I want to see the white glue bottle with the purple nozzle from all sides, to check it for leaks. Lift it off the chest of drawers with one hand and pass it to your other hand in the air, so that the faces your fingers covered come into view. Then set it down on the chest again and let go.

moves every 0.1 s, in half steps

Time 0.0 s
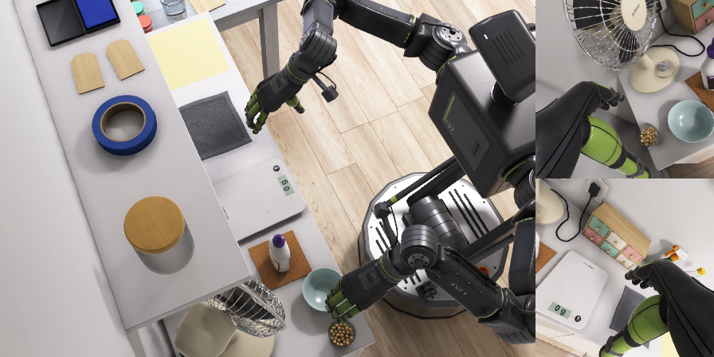C564 R492826448500600501408501460096t515488623i521606624m504606625r487607622l472604602e522813526 L532831346500600500592500540096t515512623i521394624m504394625r487393622l472396602e613823329

R502498501 L502498501t500499500i500501500m500501500r500501500l500501500
L496502505506500502500t500496501i500505501m500505500r500505500l500503502
L487508508514500507500t500495501i500506501r500505500
L477516511524498510500t500495501m500505500r500505500
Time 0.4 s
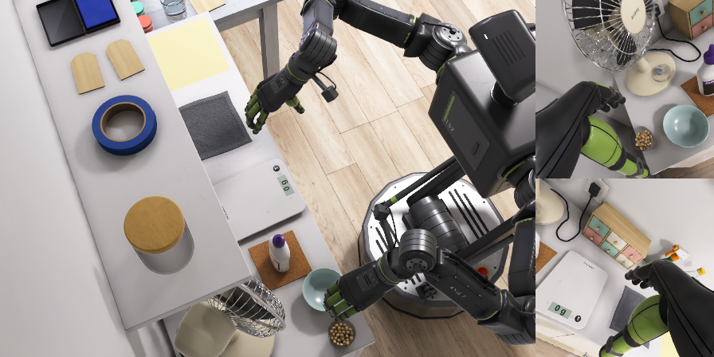C564 R492826448501600501408501460096t515488623i521606624m504606625r487607622l472604602e522813525 L529832348497600507592500540093t515508624i521400625m504398625r488398622l472398604e613825329

L470522513530498512500t500494501i500503500m500501500r500503500l500503502
L465528515533498516500t500488502i500505501m500502500
L464530519535498516500t499500500i500499500
L466532520535498516500t500504499i500498500
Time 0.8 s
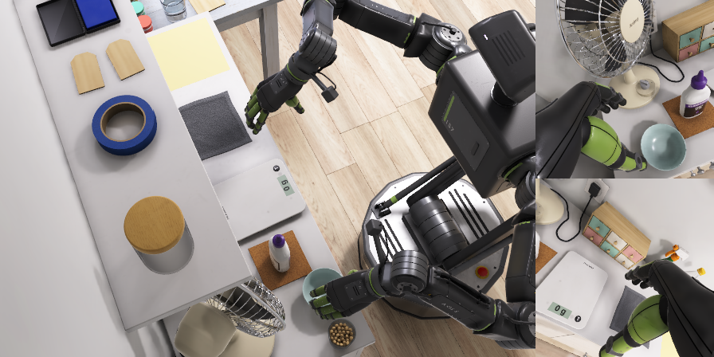C564 R492826448501600501408501460096t515488623i521606624m504606625r487607622l472604602e522813525 L521838352486594531591500541085t515501625i521402626m504401625r488400622l472401605e613832329

L463534521533498516500
L463536521533498516500
L462538523535498516500
L462540523535498516500
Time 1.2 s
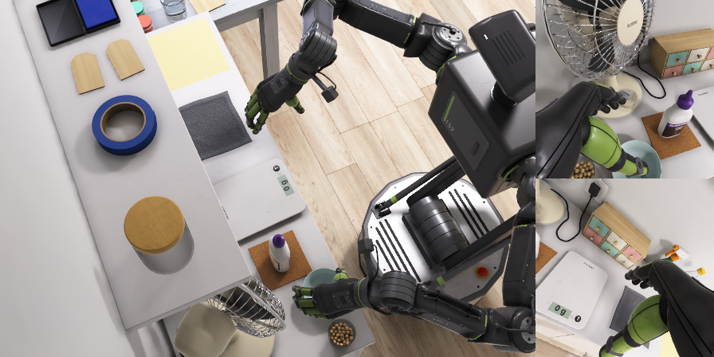C564 R492826448501600501408501460096t515488623i521606624m504606625r487607622l472604602e522813526 L512846357475581553591500542090t515506624i521401626m504401625r488400622l472401605e614841329

L462544525533498516500
L462546525533498516500e502546507
L462546525535498516500
L466542524529498514500
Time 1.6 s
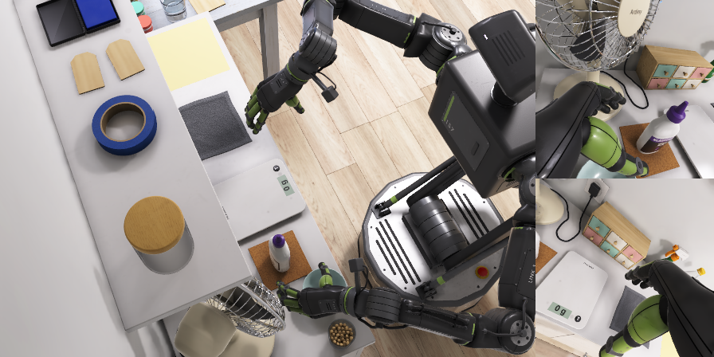C564 R492826448501600501408501460096t515488623i521606624m504606625r487607622l472604602e522813526 L503856363467562571590499543090t515506624i521401626m504401625r488400622l472401605e614851330

L474536520523498512500
L485520514514498509500
L494506506
hold
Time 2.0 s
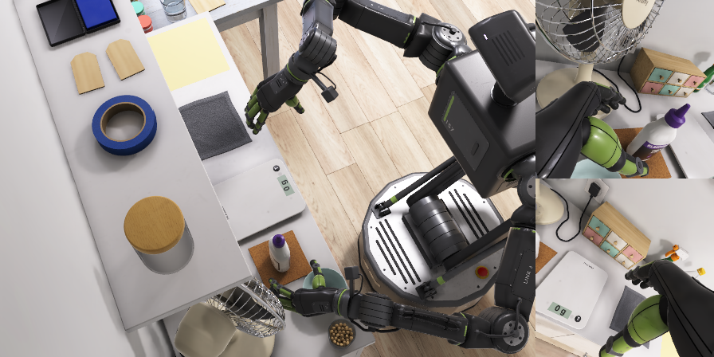C564 R492826448501600501408501460096t515488623i521606624m504606625r487607622l472604602e522813526 L500860365463554575590500544090t515506624i521401626m504401625r488400622l472401605e613857332

L502498501500500500500
hold
Lt500498500m500501500r500501500l500499500
L498504512502500501500t500494500i500504500m500505500r500505500l500502501
L491516526508500503500t500494500r500505500l501503502
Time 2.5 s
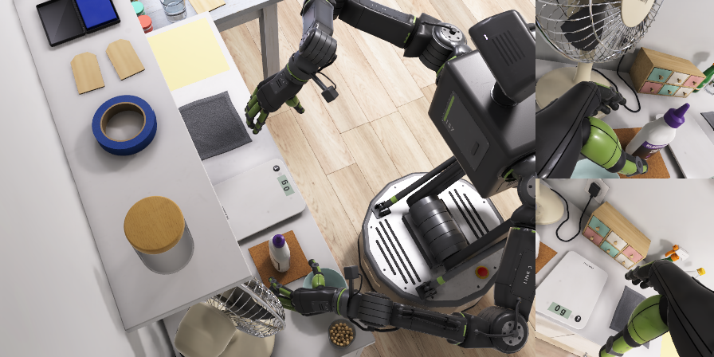C564 R492826448501600501408501460096t515488623i521606624m504606625r487607622l472604602e522812526 L499860367463553576590500544083t515502624i521404626m504404625r488404622l472402606e612858332

L482530545511502506500t500494500i500504500m500505500r500505500l501505502
L476540555513502507500t500494500i500504500m500505500r500505500
L476540557511500506500t500494500i500504500m500505500r500505500l500502501
L480534550509498505500t500495500i500504500m500505500r500505500l500510502
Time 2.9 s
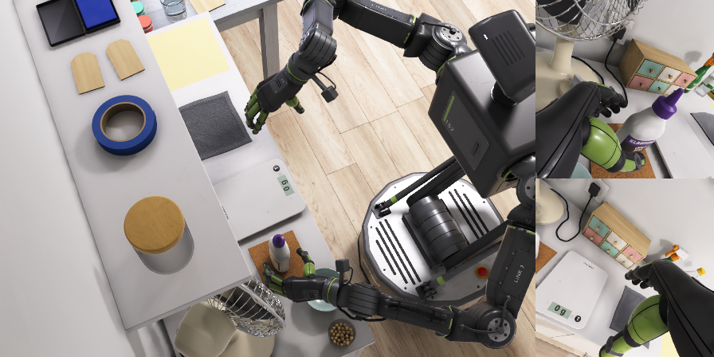C564 R491826448501600501408501460096t515488623i521606624m504606625r487607622l472604602e522813526 L494869378461545581590500543070t515494624i521409626m504410625r488410622l473407608e609865336

L484524539t500495500i500504500m500505500r500505500
L491516526504500501500t500495500i500504500m500505500r500505500l500507501
L495508515t500495500i500504500m500505500r500505500l500505500
Lt500496500i500504500m500505500r500505500l500504500
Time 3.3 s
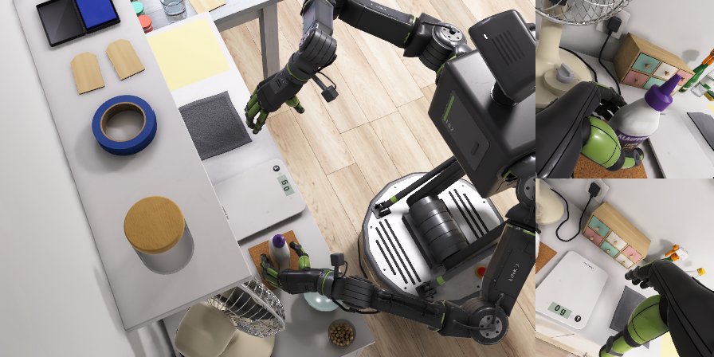C564 R492826448501600501408501460096t515488623i521606624m504606625r487607622l472604602e522812526 L491872383461542582590500543058t515488624i521414626m504416625r488416621l473418609e606868339

Lt500496500i500504500m500505500r500505500l500504500
Lt500496500i500504500m500505500r500505500l500504500
Lt500496500i500504500m500505500r500505500l500504500
Lt500496500i500505500m500505500r500505500l500504500
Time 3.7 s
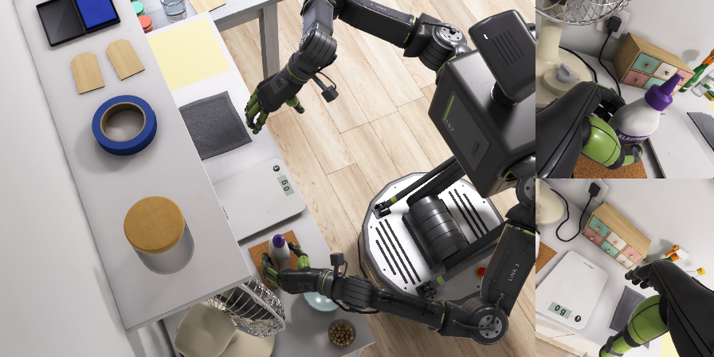C564 R492826448501600501408501460096t515488623i521606624m504606625r487607622l472604602e522812526 L491872383461542582590500543048t515484624i521419626m504423625r488423622l473423609e606868339

Lt500496500i500505500m500505500r500505500l500504500
L504496501t500496500i500505500m500505500r500505500l500504500
Lt500496500i500506500m500505500r500505500l500504500
L504496501t500501500i500506500m499500500r500505500l500505500
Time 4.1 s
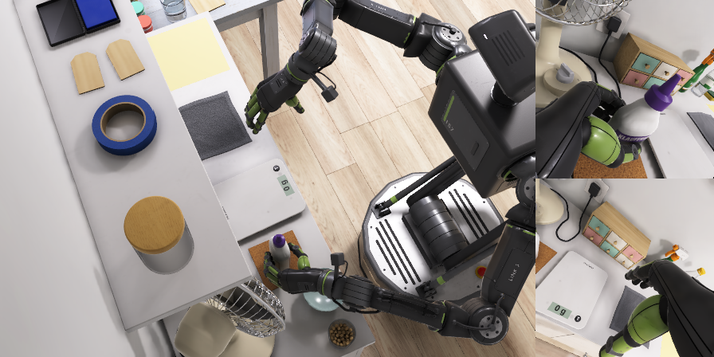C564 R491826448501600501408501460096t515488623i521606624m504606625r487607622l472604602e522813526 L492872383461543581590500544039t515481624i521426626m504427626r488428622l473429609e606868339

Li500506500r500499500l500505500
Li500506500m500499500r500499500l500505500
Lt500498500i500501500m500501500r500501500l500501500
Rr500498500 Lt500493499i500502499m501502499r500501500
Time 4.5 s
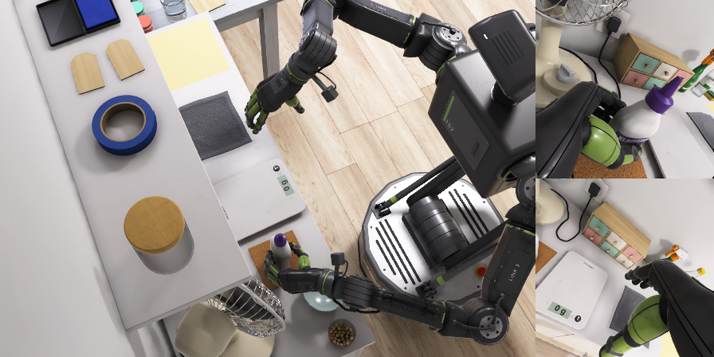C564 R492826448501600501408501460096t515488623i521606624m504606625r487607622l472604602e522812526 L492872383461543582590500543040t515483624i521429626m504427626r488428622l473433609e607868339

Ri501500500m501500500r500475500l501490505
Ri502500500m502500500r501445484l504460505 Li500504499m500502499r500501500
Ri502500500r502442458l507438483 Lm500502500
Rr502465448l506450456
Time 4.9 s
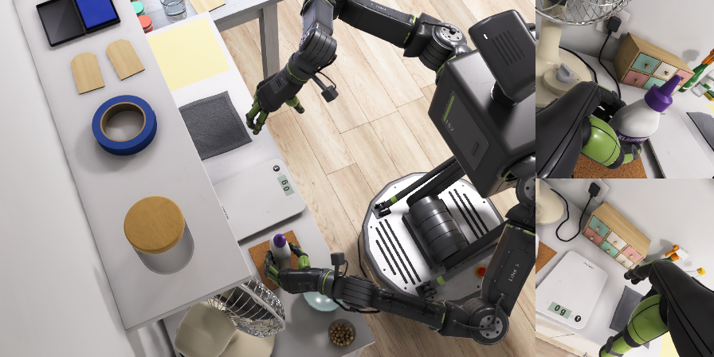C564 R491826448501600501408501460096t515488623i523605624m506606625r489544591l478548596e522813526 L492872383461543582590500543038t515481624i521429625m504428625r488428622l472432609e606868339

Rr501489468l503478457 Lr500502499
Rl500499478
Rr501500498l500501494
R504496499498498499500t500506501i500491501m500493500r500501495l500501496 L502494501t501491499i500505499r500501500
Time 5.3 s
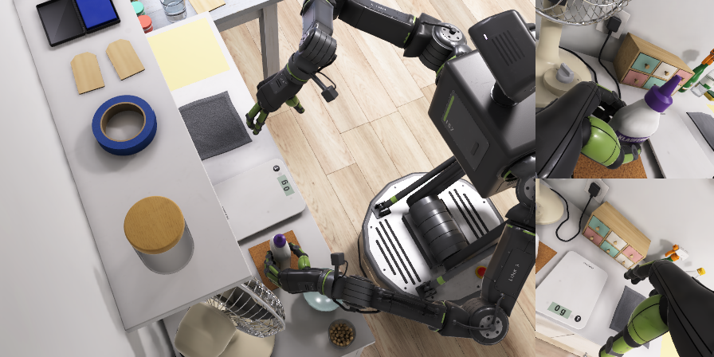C564 R492826448501600501408501460096t515488623i523605624m506606625r490540570l479539563e522812526 L492872383461543582590500543038t515482624i521429625m504428625r488429621l472432609e606868339

R506486494496494499500t500512501i500485501m500488500 L502484501t502485497i500508498m500504499
R507474486492488497500t500513501i500487500m500488500 L503470503500502500500t502481497i500510498m500505499r500502500
R510464478487482495500t500511500i501496500m500489500 L505448510499506502500
R513460475486480493500t500506500i501497500m500495500 L508432520500512500500i500510498r500503499l500501500e483468494
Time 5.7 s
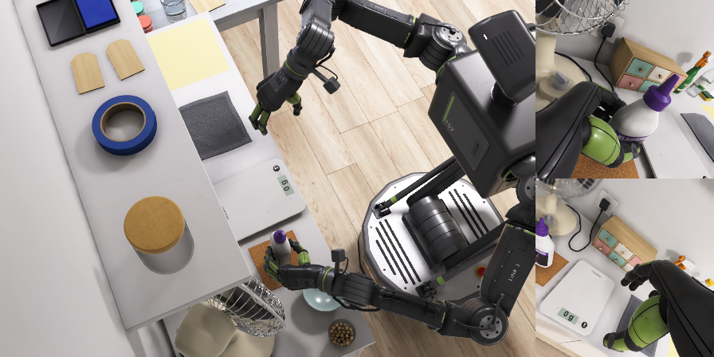C564 R493821444504600494413500451072t515503624i524591625m506591625r490541566l478539560e522812525 L492865384463543583591500541036t515480624i521429625m504428625r487428622l472432609e605866339

R514462473486480493500t500502500i500498500m501500500 L512422538500524500500
R512464472486480491500t500507500i500494500m500498500r500500499l501500499 L518422551500532500500
R512466472486478491500t500501500i500499500m500498500r501500500l501500500 L520434558502536501500
R512466472486478491500 L519446560502538501500
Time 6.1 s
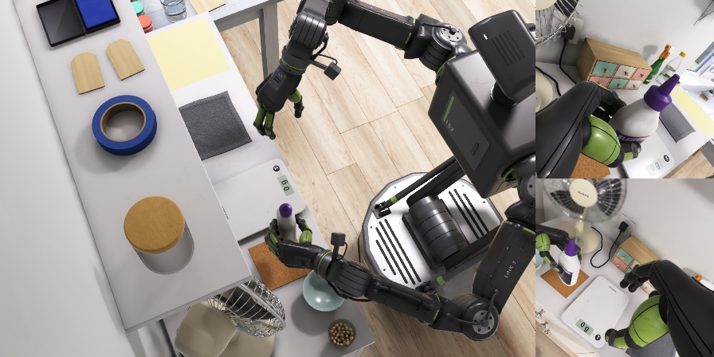C564 R495814437512598485422501438066t515507624i524587625m506589625r490540566l479539559e521811521 L496850395484542589598499518036t515480625i521429625m504428625r487429621l472433609e599860340

R512470472486480491500 L519458560500538500500
R512470472487480489500 L519462560499538502500
R512472472487480489500r499500500 L519470560500538500500
R511474470487478489500 L519472560502538501500
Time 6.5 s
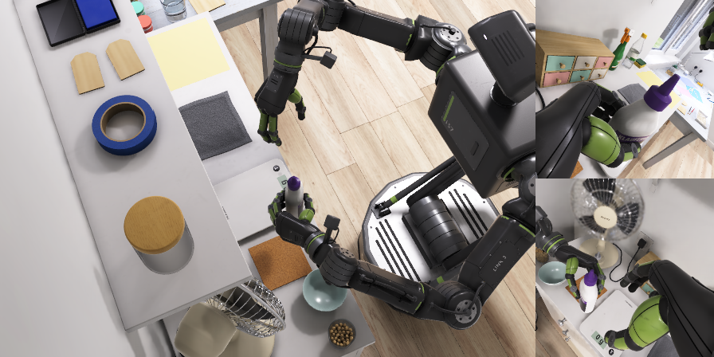C564 R498808431523595479432500427067t515506624i524588625m506589625r490540566l479539560e520811516 L501843408510542590599500489036t515480625i521429625m504428625r487429621l472433609e589857346

R510478472489478488500 L521474562502538501500
R512480472489480488500 L519478560500536500500
R510484478491484490500 L517482548500528500500
R508488484494490494500 L512486532500520500500
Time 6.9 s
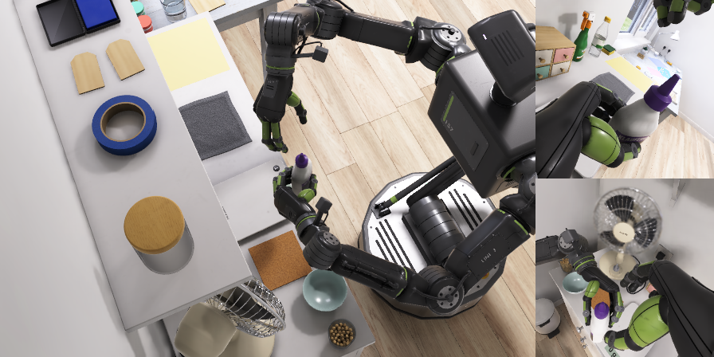C564 R500804425534591476443500418067t515506624i524588625m506589625r490540566l479539560e520811509 L505840419531542585594500466036t515480625i521429625m504428625r487429621l472433609e581854354

L507492515
R505496498500498500500
hold
L503498499
hold
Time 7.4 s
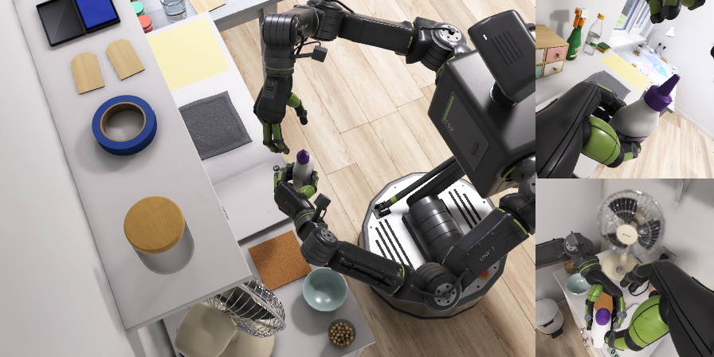C564 R500804425535591476444500417067t515506624i524588625m506589625r490540566l479539560e520811508 L506839420533542585593500464036t515480625i521429625m504428625r487429621l472433609e579854355

hold
R504496499
hold
hold
R504502499t500501500i500499500m500499500
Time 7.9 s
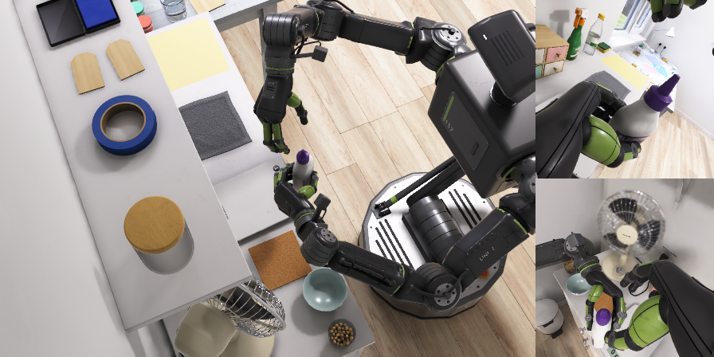C564 R500803424535591476444500417067t515506624i524588625m506589625r490540566l479539560e520811508 L506839420533542585593500464036t515480625i521429625m504428625r487429621l472433609e579854355

R511524493500494500500t500505500i500495500m500495500
R517548487500488500500
R520562486500488500500t500505500i500495500m500495500
R520564486500492500500t500505500i500495500m500495500
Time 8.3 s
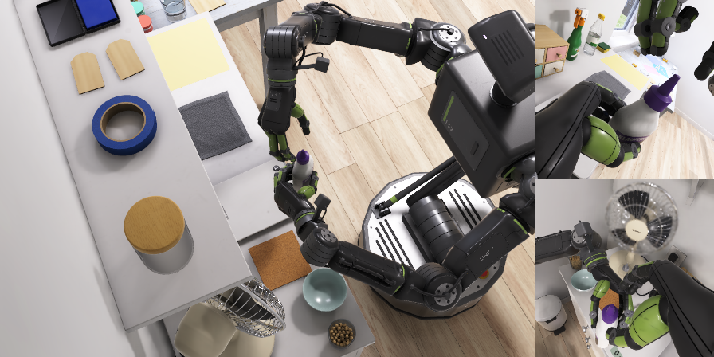C564 R503812422536591479450500414058t515510624i524583625m506584625r490540566l479539560e518817509 L506839420533542585593500464036t515480625i521429625m504428625r487429621l472433609e579854355

R517552489i500495500m500495500
R515534493t500504500i500495500m500495500
R510516497t500504500i500495500m500495500
Rt500504500i500495500m500495500
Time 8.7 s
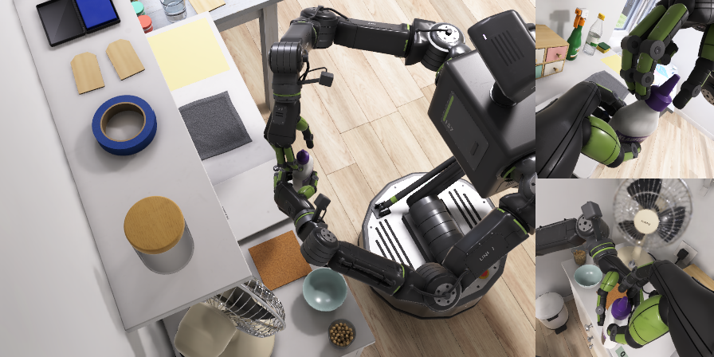C564 R505821421537591479451500413046t515515624i524576625m506577625r490540566l479539560e517822511 L506839420533542585593500464036t515480625i521429625m504428625r487429621l472433609e579854355

Rt500504500i500495500m500495500
Rt500504500i500495500m500495500
Rt500504500i500495500m500495500
Rt500504500i500495500m500495500
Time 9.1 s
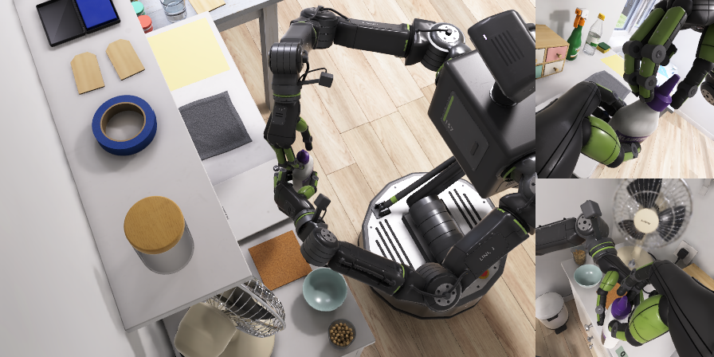C564 R505821421537591479451500413035t515520624i524570625m506571625r490540566l479539560e517822511 L506839420533542585593500464036t515480625i521429625m504428625r487429621l472433609e579854355

Rt500504500i500495500m500495500
Rt500504500i500495500m500495500
Rt500505500i500495500m500495500
Rt500505500i500495500m500495500
